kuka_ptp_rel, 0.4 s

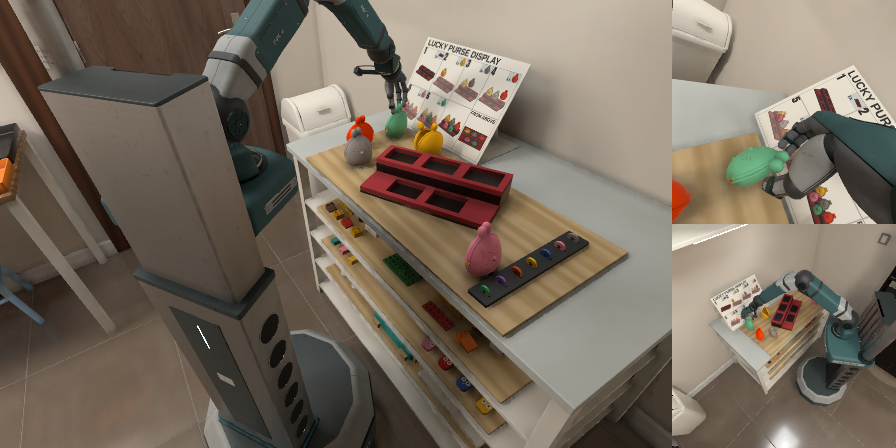R joints 10 50 84 9 -9, 727 -112 922, -1 -9 -100, 100 -5 -1, 47, tips 15 16 124, 21 78 125, 4 77 126. Torso joints 680. Base. Camera -429 -508 1440, 67 39 -63, 44 -89 -9

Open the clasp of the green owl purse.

GRIP(16.8)
SET_thumb({thumb_x 0.4, thumb_y 17.2, thumb_z -2.0})
SET_index({index_x -0.5, index_y -13.4, index_z -0.9})
SET_middle({middle_x 0.0, middle_y -10.6, middle_z -0.9})
